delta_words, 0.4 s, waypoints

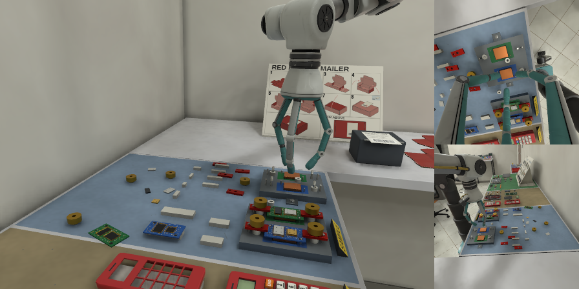R 173 226 588, 0 100 0, 53 -1 -85, 41, tips 0 -24 200, 26 15 200, -24 14 200. Base. Camera 298, 0 30 95, 100 -2 0

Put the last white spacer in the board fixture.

R left 35 near 32 cw 29 close 17t500505500i489494500m508496500
